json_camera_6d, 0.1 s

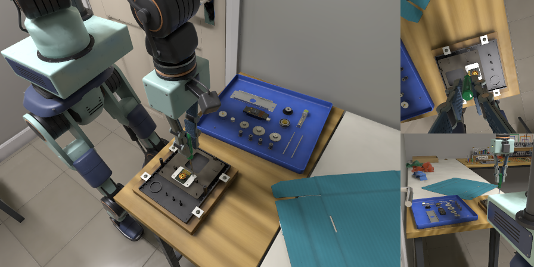R -25 20 546, 7 66 75, -60 62 -50, 16. Base. Camera 585, -6 -65 -75
{"arm": {"position": [-0.025, 0.020, 0.546], "rotation": [0.795, 0.419, -0.439, -0.603, 0.625, -0.496], "gripper": 0.016}, "base": [0.000, 0.000, 0.000]}

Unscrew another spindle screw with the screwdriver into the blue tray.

{"arm": {"position": [-0.024, 0.021, 0.547], "rotation": [0.991, 0.046, -0.126, -0.117, 0.753, -0.647], "gripper": 0.000}, "base": [0.000, 0.000, 0.000]}
